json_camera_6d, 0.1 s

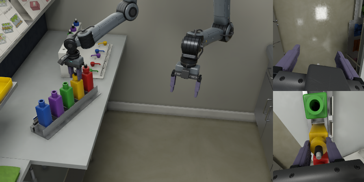R -333 -81 1760, -1 81 59, -90 -26 34, 40. L 205 0 1382, -7 89 46, -94 -21 27, 94. Base. Camera 1183, 1 -80 -60
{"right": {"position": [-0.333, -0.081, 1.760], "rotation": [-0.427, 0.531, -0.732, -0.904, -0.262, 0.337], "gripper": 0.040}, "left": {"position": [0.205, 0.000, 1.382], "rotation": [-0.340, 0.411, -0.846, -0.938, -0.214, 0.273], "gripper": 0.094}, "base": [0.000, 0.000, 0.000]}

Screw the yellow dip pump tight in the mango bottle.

{"right": {"position": [-0.333, -0.081, 1.760], "rotation": [-0.759, 0.376, -0.531, -0.651, -0.458, 0.605], "gripper": 0.000}, "left": {"position": [0.205, 0.000, 1.382], "rotation": [-0.340, 0.411, -0.846, -0.938, -0.215, 0.272], "gripper": 0.094}, "base": [0.000, 0.000, 0.000]}
